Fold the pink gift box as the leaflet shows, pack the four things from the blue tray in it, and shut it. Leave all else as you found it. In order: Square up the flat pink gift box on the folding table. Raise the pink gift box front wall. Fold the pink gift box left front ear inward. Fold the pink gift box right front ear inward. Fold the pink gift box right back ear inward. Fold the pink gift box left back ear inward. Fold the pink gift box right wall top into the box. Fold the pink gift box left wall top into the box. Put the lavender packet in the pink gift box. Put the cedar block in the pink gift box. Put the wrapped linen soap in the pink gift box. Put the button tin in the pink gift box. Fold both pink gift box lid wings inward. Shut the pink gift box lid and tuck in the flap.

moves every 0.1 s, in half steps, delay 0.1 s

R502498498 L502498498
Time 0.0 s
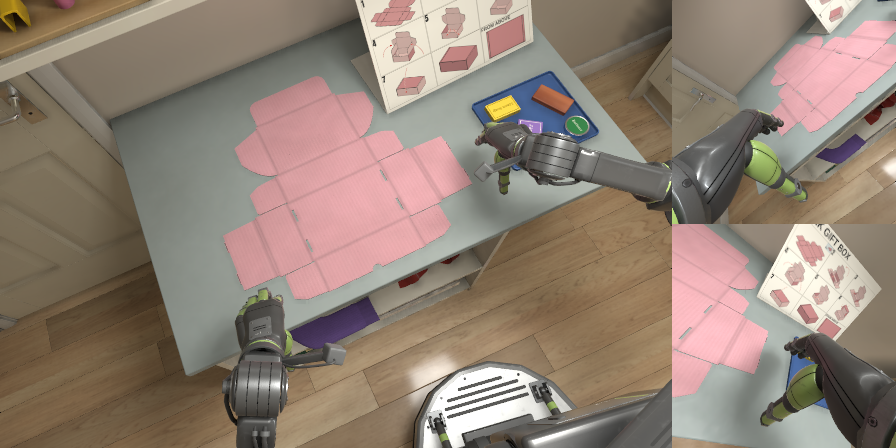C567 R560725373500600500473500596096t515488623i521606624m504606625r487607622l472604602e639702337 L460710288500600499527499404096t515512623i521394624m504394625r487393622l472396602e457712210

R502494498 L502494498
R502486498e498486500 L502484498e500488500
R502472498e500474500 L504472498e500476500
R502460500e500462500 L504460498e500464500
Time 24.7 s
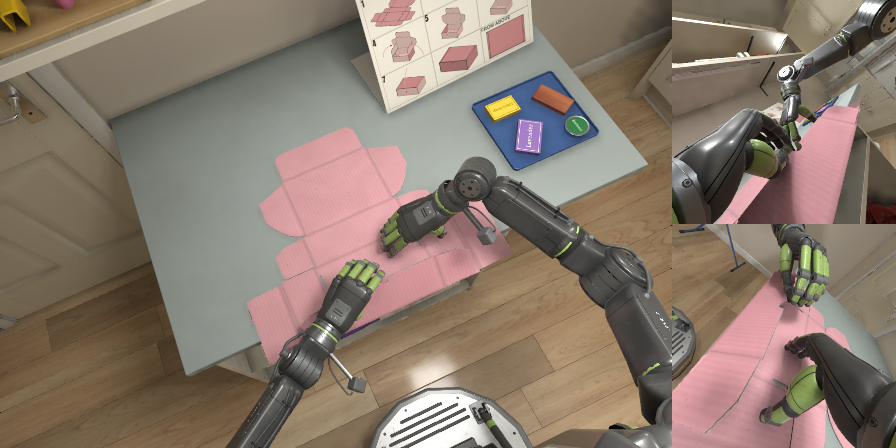C567 R521750341497600500406497465096t517490622i521606624m504609625r487607622l472604602e603715310 L500740318541565564459575449005t514453618i521432626m504433625r488433622l472431609e432712212

L492546502t501539508
Rm503493502 L492544500t502544508
Rt495503500 L494538496t503550506i500497500m500497501r500497500l500497500
Rm503492502 L501512482t505565500i500485500m500485501r500485500l500485500
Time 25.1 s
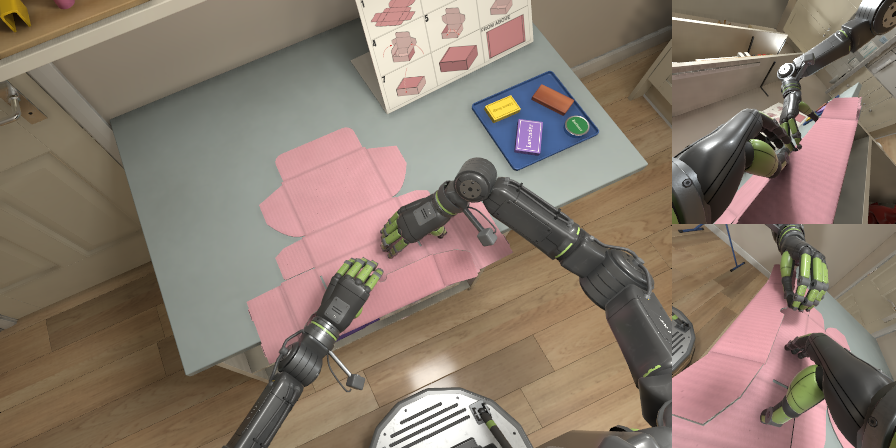C567 R521750341497600500406497466096t516490622i521606624m504609625r487607622l472604602e603715309 L500741319541565564459576450008t514455620i521432626m504432625r488432622l472430609e432712213

L507488468t508575495i500474500m500477501r500475500l499476498
Rm502491503 L514478449494502498500t507576490i500470500m500471500r500477501l499474495
Rm500489503 L521482433496506492500t513565484m500479499r500482499l500484495
L527494427499506488500t519552482r500488499
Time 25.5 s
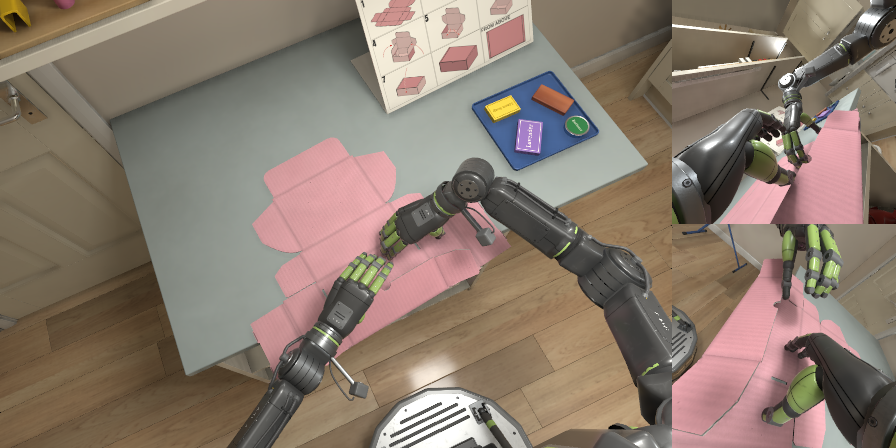C567 R520750340498600500407498464096t513493622i521606624m510611625r487607622l472604602e602715310 L502733311543564564459576450094t508510623i521399626m504401626r488404622l471401605e430710208

Rm497487503 L531498427501506488500t520530485l501498499
Rt501500501m496486503 L515506435t517517490r500497500
Rt502500501m495486502 L488500449502500498500t497490506
Rt504499501m495486502 L472504459500500502500t490479510
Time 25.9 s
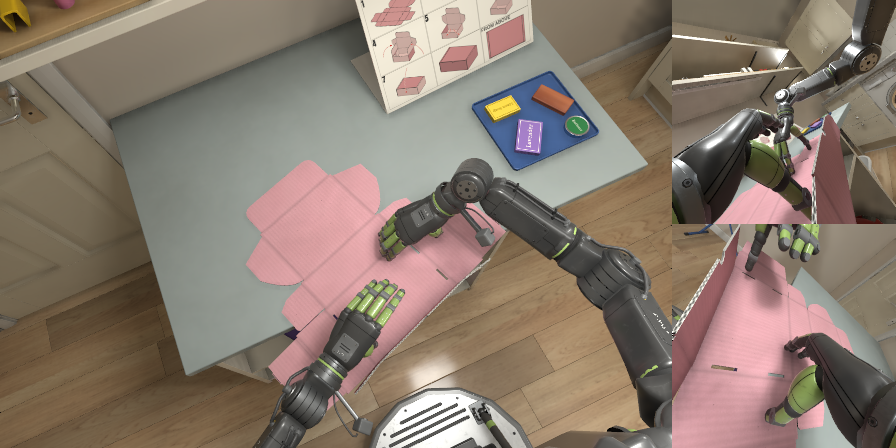C567 R520750340497600500407498463096t510493623i521606624m509609625r487607622l472604602e602715310 L504733297547562563462579452096t527528616i521398625m504398625r488397622l472399604e430710196

Rt505499500m495486502 L466504462500500504500t488481508
Rt506499500m495487502 L461504470500500504500t493488504
Rt506499500m495487502 L457502476500500504500
Rt507499500m494488502 L453502482500500504500
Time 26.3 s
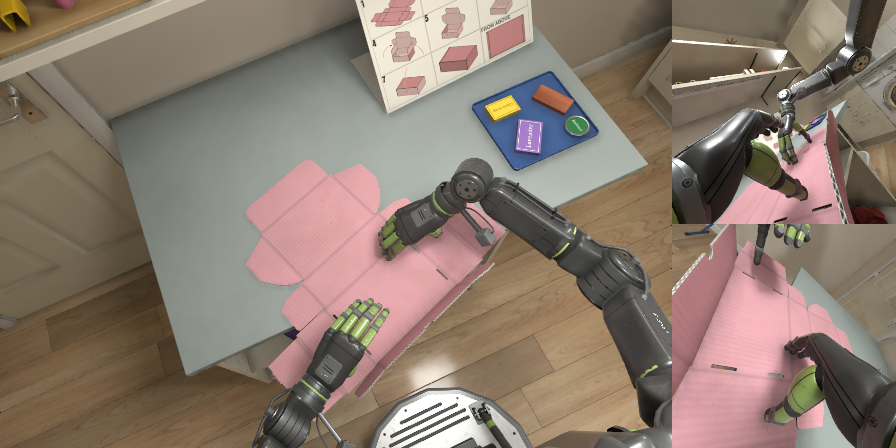C567 R520750340497600500407497463096t512493623i521606624m506605625r487607622l472604602e602715310 L495733290545563563459578452096t515509624i521398625m504398625r488397622l472399604e426702188

Rt507499500 L451504486502500504500
Rt507499500 L451504488502498504500
Rt507499500m497492502 L453502488500498504500
L468502493
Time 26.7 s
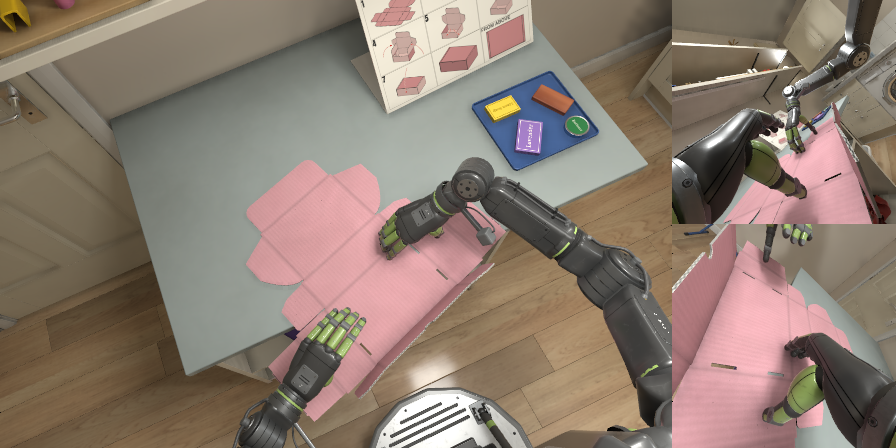C567 R520750340497600500407497463096t515492623i521606624m502602625r487607622l472604602e603715310 L484734287543563564458577452096t515509624i521398625m504398625r488397622l472399604e424694183

Rm499495502
Rm499496502
Rm500497502
Rm500497502
Rm501498502
Rm501499502
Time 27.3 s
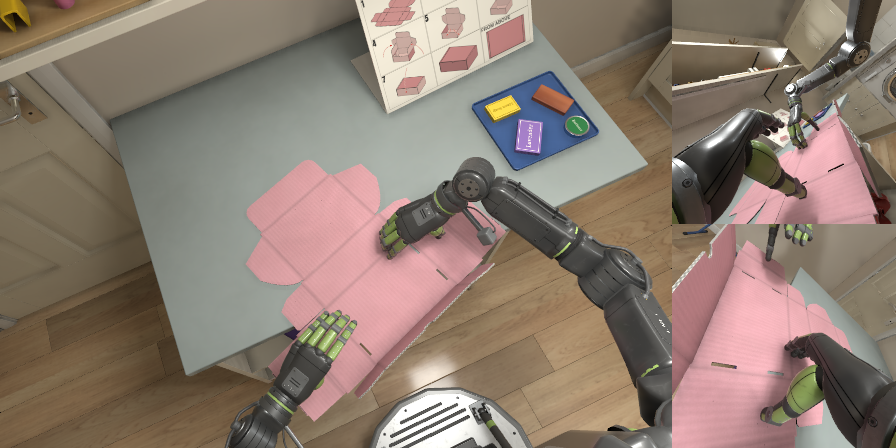C567 R520750341496600500407497464096t517492623i521606624m503603626r487607622l472604602e603715310 L483734286543564564457577452096t515509624i521398625m504398625r488397622l472399604e424693183

L502500504
Rm501500502
Rt502500501m501501502
L502500502
Rt501500500m501502501
Rt500499500
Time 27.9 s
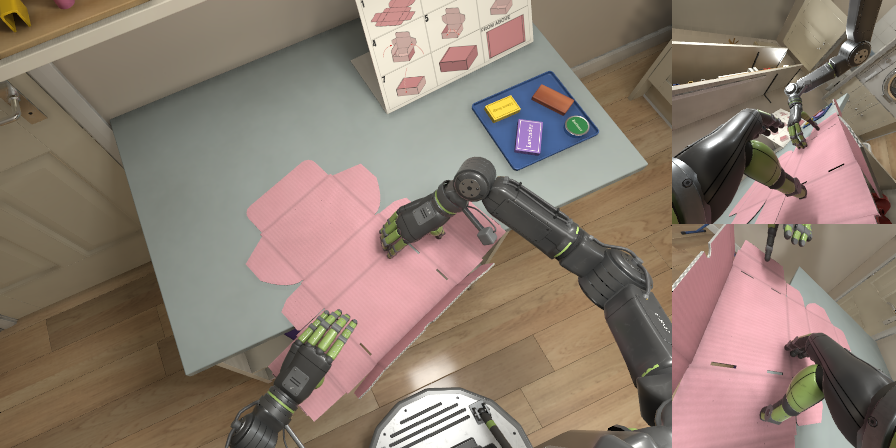C567 R520750341496600500407497464096t518493623i521606624m503603626r487607622l472604602e603715309 L483735287543564564457577452096t515509624i521398625m504398625r488397622l472399604e424693183

Rm501503500
Rm501503500
Rt499499499m502504500
R508526496t499500499m502505500
Rt499500500
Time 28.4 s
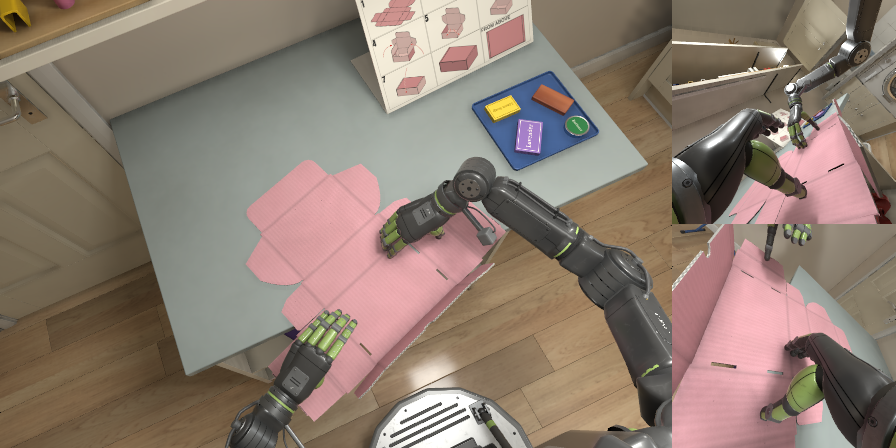C567 R520750341497600500406497465096t517493623i521606624m503604626r487607622l472604602e603715309 L483735287543564564457577452096t515509624i521398625m504398625r488397622l472399604e424693183

Rm502505500
Rt498500500
Rt498500500m502505500
Rm502506500
hold
Rt498500500
Rt497500500m502506500
Rm503507500
hold
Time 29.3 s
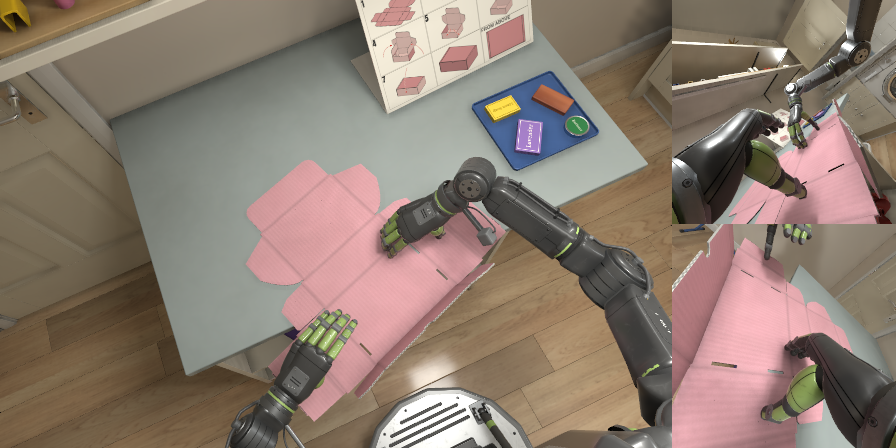C567 R521750341497600500406498465096t517494623i521606624m504605625r487607622l472604602e603715310 L483735287543564564457577452096t515509624i521398625m504398625r488397622l472399604e424693183

hold
Rt497500500
Rm501502501
hold
Rm501501501
Rt497500500
Rm501500501
Rt496500500
Rm500500501
Rm500499500
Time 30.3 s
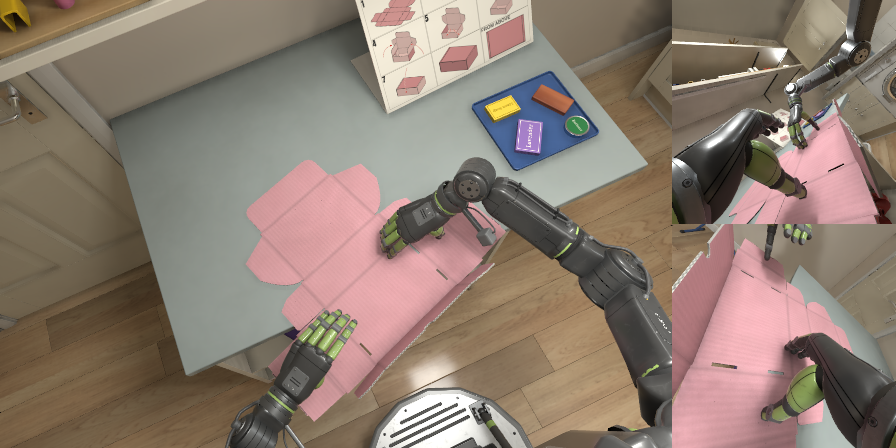C567 R520750341497600500406498465096t516493624i521606624m504608625r487607622l472604602e603715309 L483735287543564564457577452096t515509624i521398625m504398625r488397622l472399604e424693183

Rt496500499
hold
Rm501498501
hold
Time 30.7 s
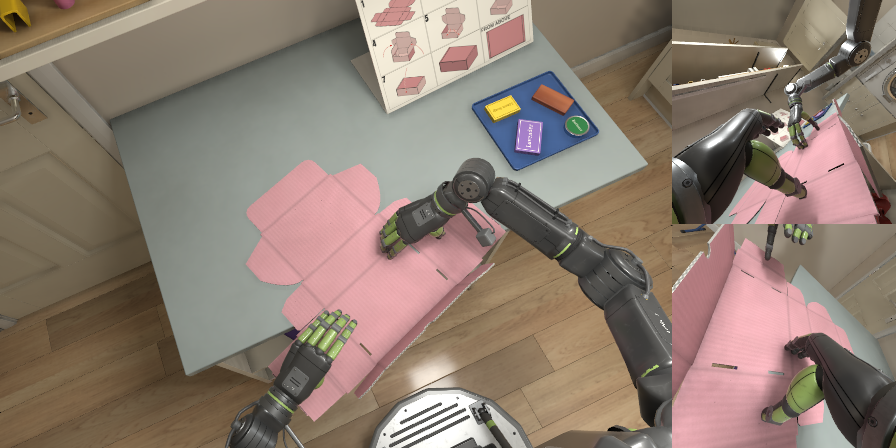C567 R520750340497600500406498465096t516492623i521606624m504608625r487607622l472604602e603715309 L483735287543564564457577452096t515509624i521398625m504398625r488397622l472399604e424693183

hold
Rm501497502
hold
hold
Rm501496502
hold
hold
Rm501495502
hold
hold
hold
Rm501495502
Rm501494502
hold
hold
hold
Rm501493502
hold
hold
hold
Rm501493502
Rm501492502
Rt496501500
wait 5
Rm502491502
Rm502491503
hold
L502500506496500502500t500494500i500506500m500505500r500505500l500504502
R510522500500500490500 L503498524486494505500
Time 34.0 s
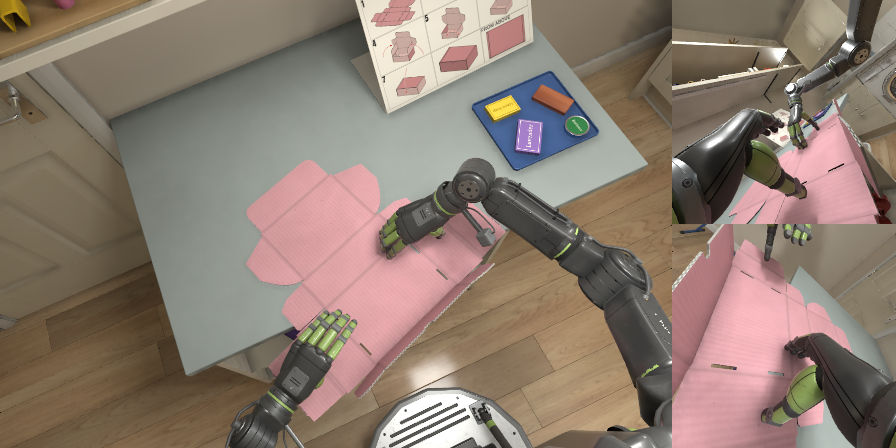C567 R520750340497600500406497465096t516491622i521606624m504607626r487607622l472604602e603715309 L483735287543564564457577452096t515508624i521398625m504398625r488397622l472399604e423693184

R510520500503500486500t496502500m501491502 L504496542475488511500t500495500i500505500m500505500r500505500
R510518498503498484500t499499501 L504496550469484513500t500495500i500504500m500505500r500505500l500502501
R510518498501500484500t502496501m500490502 L504496550469482513500t500493501m500502500l500503501
R508520500501506486500t503496500 L504498548469484513500t501478501i500511501m500506500r500503500
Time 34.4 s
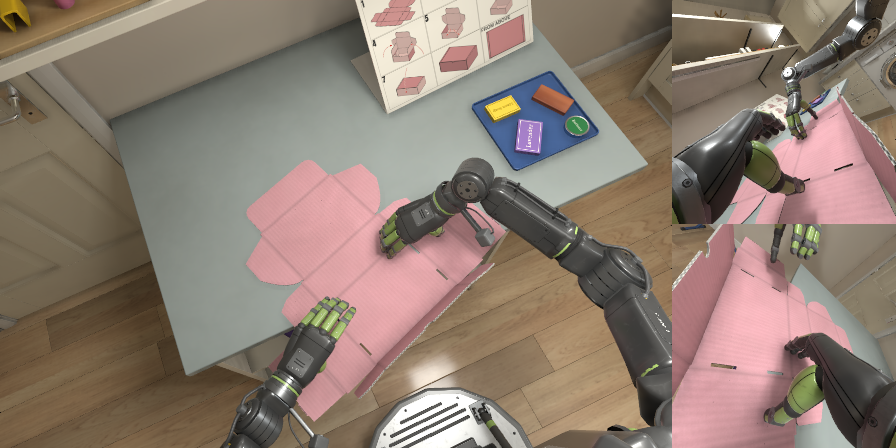C567 R520750341500600502406500465096t512491623i521606624m505608625r487607622l472604602e602715310 L483735295532578554457563435080t515500624i521406625m504405625r488405622l472403606e421690194

R508520502501510488500m500489502 L504500546469484513500t499500500i500501500m500502500
R510520506501516488500 L506502544469484513500t500506499l500501501
R510520510501520488500 L510506541469484513500l500502501e503486574
R509520514500524490500 L510510539469484513500l500501500e509492574
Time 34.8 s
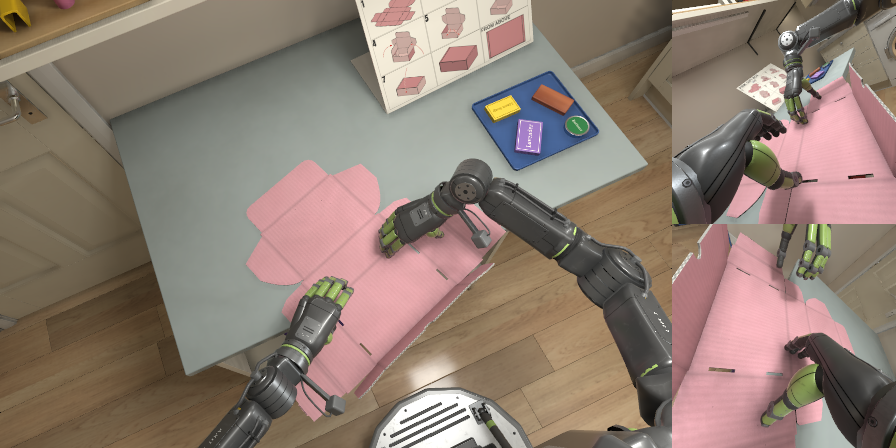C567 R520750341501600501404501472096t515488623i521606624m508607625r487607622l472604602e603715310 L483737304519591537461542418074t515497625i521408626m504408625r488407622l472406607e420684210

R509522516500528490500m495490503 L510514537467486512500i500499500l500499500
R509520516500528490500m494490503 L510514537469486513500l500499500
R509520516500526490500 L510516535469484513500l500499500
R509522514501522488500m495490503 L512518533469484513500
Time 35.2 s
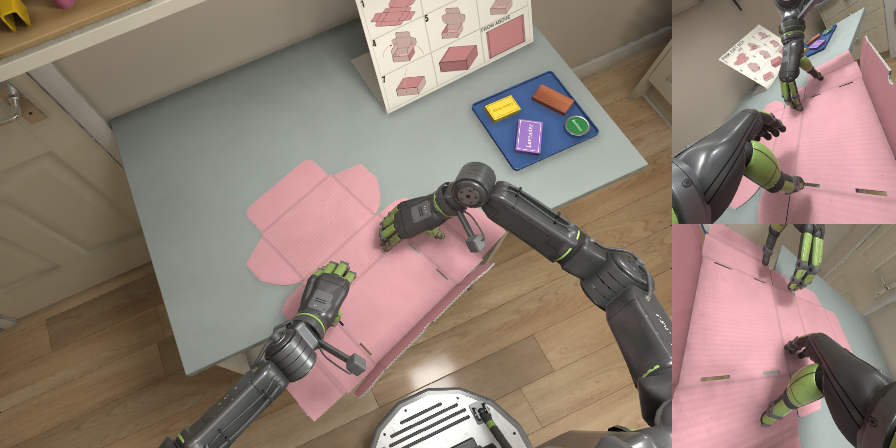C567 R519750343501600500401501487096t515488623i521606624m508606625r487607622l472604602e604716309 L485740311507598516468518407077t515499624i521407625m504407625r488407622l472406607e423682227

R510522510501518488500m494491502 L511516531471486513500
R510522506m494491502 L507510518484492507500
Rm494492502
Rm494493503
